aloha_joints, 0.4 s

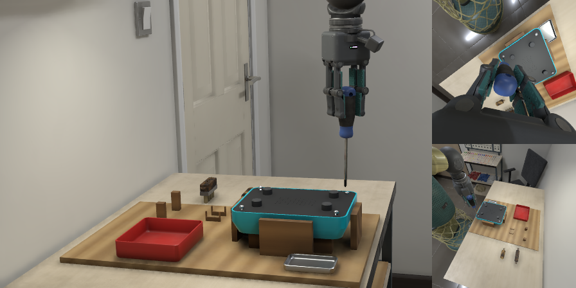R joints 156 26 52 123 -38 -67 119, 498 -25 1118, 0 0 -100, 81 58 0, 31. Torso joints 530. Base. Camera 395 1362 1339, 25 -95 -20, -97 -25 -4
[2.731, 0.458, 0.908, 2.147, -0.660, -1.171, 2.076, 0.27, 0.530, 0.000, 0.000, 0.000]

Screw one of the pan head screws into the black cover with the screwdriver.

[2.548, 0.558, 1.119, 2.144, -0.803, -1.308, 1.272, 0.00, 0.530, 0.000, 0.000, 0.000]
